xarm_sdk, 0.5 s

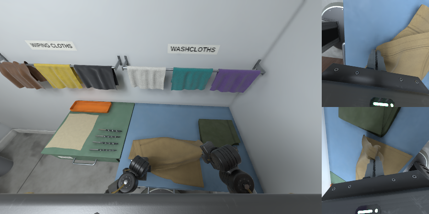R 329 -233 991, 37 -2 -93, -81 -49 -32, 3. L 282 98 816, 11 -1 -99, 99 -5 11, 3. Base. Head 0 50. Camera 126 0 1620, 64 0 -77, 0 -100 0
right.set_servo_cartesian([328.5, -233.1, 990.9, -161.2, -11.3, -62.5])
right.set_gripper_position(25)
left.set_servo_cartesian([282.3, 98.2, 815.7, 173.8, 0.2, 87.4])
left.set_gripper_position(21)
base.move(0.0, 0.0, 0.0)
head.move(0.0, 50.5)

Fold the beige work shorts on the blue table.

right.set_servo_cartesian([356.2, -239.3, 1001.1, -161.2, -11.4, -62.5])
right.set_gripper_position(26)
left.set_servo_cartesian([316.1, 130.3, 858.5, 172.2, 0.2, 87.3])
left.set_gripper_position(11)
